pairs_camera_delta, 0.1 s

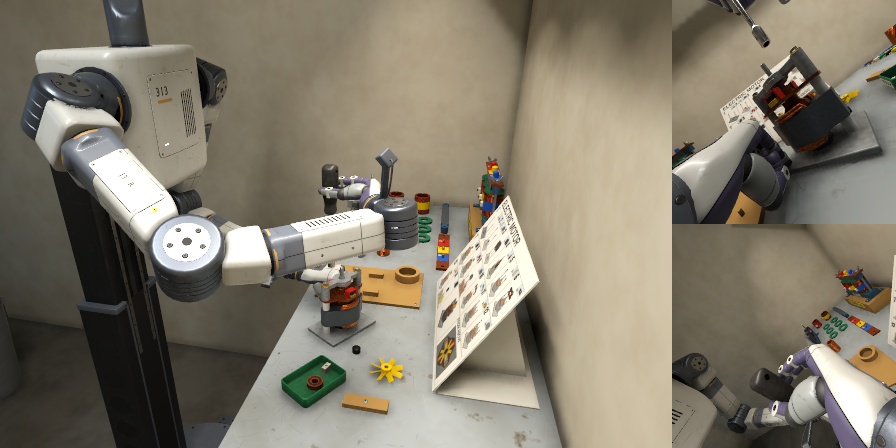R -6 -71 920, -83 -13 55, 56 -29 78, 26, tips 15 22 125, 24 63 126, 7 63 126, -10 43 56, -22 41 51. L 29 201 1128, 59 80 6, -70 47 53, 0, tips 21 -44 80, 17 -51 125, 6 -44 74, -10 -41 66, -22 -39 60. Base. Camera 644, -1 -92 -39

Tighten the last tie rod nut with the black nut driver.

R: position x=-5 y=+9 z=-4 rotation rx=-0.7 ry=-8.8 rz=-3.5 grip=-15 thumb thumb_x=+2 thumb_y=+28 thumb_z=-8 index index_x=-2 index_y=-13 index_z=-4 middle middle_x=-1 middle_y=-16 middle_z=-7 ring ring_x=+0 ring_y=+0 ring_z=+0 little little_x=+0 little_y=+0 little_z=+0 | L: position x=+2 y=+14 z=+9 rotation rx=+0.9 ry=-0.6 rz=+1.2 thumb thumb_x=+0 thumb_y=+0 thumb_z=+0 index index_x=-1 index_y=+2 index_z=-1 middle middle_x=+0 middle_y=+0 middle_z=+0 ring ring_x=+0 ring_y=+0 ring_z=+0 little little_x=+0 little_y=+0 little_z=-1 | base forward=+0 left=+0 turn_left=+0.0
